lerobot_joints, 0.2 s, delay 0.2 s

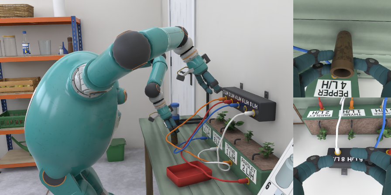R joints 115 99 -71 131 83 -81 -27, 481 -305 312, 56 -9 -82, 5 100 -7, 24, tips 0 -21 130, 12 20 131, -12 21 131. L joints 113 41 -102 128 53 -74 28, 416 30 59, 44 -5 -90, 7 100 -2, 22, tips 0 22 129, 12 -19 131, -12 -15 130. Torso joints 425. Base. Camera 114 -1209 497, 13 97 -20, 99 -14 -3
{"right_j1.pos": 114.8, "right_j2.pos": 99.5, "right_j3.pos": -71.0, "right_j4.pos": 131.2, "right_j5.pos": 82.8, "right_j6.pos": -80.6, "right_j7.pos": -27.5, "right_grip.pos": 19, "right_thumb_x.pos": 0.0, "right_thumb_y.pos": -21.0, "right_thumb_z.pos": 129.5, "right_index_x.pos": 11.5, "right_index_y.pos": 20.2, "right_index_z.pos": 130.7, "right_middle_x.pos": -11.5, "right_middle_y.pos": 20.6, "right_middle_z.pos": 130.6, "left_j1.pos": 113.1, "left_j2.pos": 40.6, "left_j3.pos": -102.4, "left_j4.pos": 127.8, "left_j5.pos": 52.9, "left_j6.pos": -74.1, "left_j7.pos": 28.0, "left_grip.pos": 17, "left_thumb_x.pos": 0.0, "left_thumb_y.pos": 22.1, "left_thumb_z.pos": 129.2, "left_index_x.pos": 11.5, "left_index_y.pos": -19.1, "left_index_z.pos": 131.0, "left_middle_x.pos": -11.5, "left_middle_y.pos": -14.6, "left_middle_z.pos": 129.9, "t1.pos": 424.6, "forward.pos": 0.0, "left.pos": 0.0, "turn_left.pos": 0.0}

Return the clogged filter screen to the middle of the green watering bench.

{"right_j1.pos": 114.8, "right_j2.pos": 99.5, "right_j3.pos": -71.0, "right_j4.pos": 131.2, "right_j5.pos": 82.8, "right_j6.pos": -80.6, "right_j7.pos": -27.5, "right_grip.pos": 19, "right_thumb_x.pos": 0.0, "right_thumb_y.pos": -20.9, "right_thumb_z.pos": 129.6, "right_index_x.pos": 11.5, "right_index_y.pos": 19.9, "right_index_z.pos": 130.6, "right_middle_x.pos": -11.5, "right_middle_y.pos": 21.2, "right_middle_z.pos": 130.9, "left_j1.pos": 112.8, "left_j2.pos": 40.6, "left_j3.pos": -102.5, "left_j4.pos": 127.6, "left_j5.pos": 52.6, "left_j6.pos": -74.0, "left_j7.pos": 28.0, "left_grip.pos": 16, "left_thumb_x.pos": 0.0, "left_thumb_y.pos": 22.1, "left_thumb_z.pos": 129.1, "left_index_x.pos": 11.5, "left_index_y.pos": -18.7, "left_index_z.pos": 130.4, "left_middle_x.pos": -11.5, "left_middle_y.pos": -14.6, "left_middle_z.pos": 129.9, "t1.pos": 424.6, "forward.pos": 0.0, "left.pos": 0.0, "turn_left.pos": 0.0}
